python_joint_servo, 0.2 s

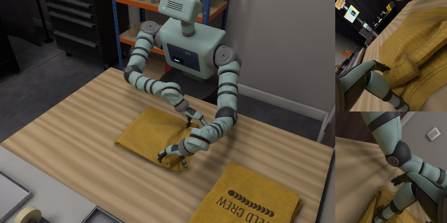R joints 94 2 -55 71 96 -67 2, 444 277 31, -2 19 -98, -9 98 19, 81, tips 12 -11 103, 18 89 104, 3 89 105. L joints 70 41 3 60 115 -129 -17, 656 299 24, 0 -1 -100, -26 97 -1, 81, tips 12 10 103, 18 -90 104, 3 -90 105. Torso joints 111. Base. Camera 1281 724 923, -62 -45 -65, -59 81 1
right.servo_j([1.639, 0.030, -0.967, 1.246, 1.668, -1.173, 0.036])
right.gripper.move(0.081)
right.move_thumb(0.012, -0.011, 0.103)
right.move_index(0.018, 0.089, 0.104)
right.move_middle(0.003, 0.089, 0.105)
left.servo_j([1.223, 0.708, 0.044, 1.045, 2.004, -2.253, -0.304])
left.gripper.move(0.081)
left.move_thumb(0.012, 0.010, 0.103)
left.move_index(0.018, -0.090, 0.104)
left.move_middle(0.003, -0.090, 0.105)
torso.move(0.111)
base.move(0.000, 0.000, 0.000)

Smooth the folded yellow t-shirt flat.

right.servo_j([1.617, 0.007, -0.951, 1.231, 1.640, -1.120, -0.007])
right.move_thumb(0.013, -0.010, 0.103)
right.move_index(0.018, 0.089, 0.105)
right.move_middle(0.003, 0.090, 0.105)
left.servo_j([1.221, 0.727, 0.052, 1.028, 2.011, -2.257, -0.316])
left.move_middle(0.004, -0.090, 0.106)
